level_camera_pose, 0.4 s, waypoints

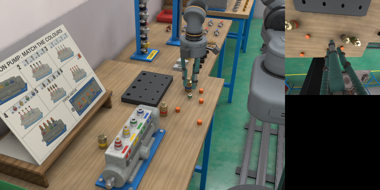R 178 677 1087, 0 100 0, -41 0 91, 31. Base. Camera 1512, -2 56 83, 100 3 0
R544669522500600500459500591031 B500500500

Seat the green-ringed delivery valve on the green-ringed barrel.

R544683522500600500459500591031
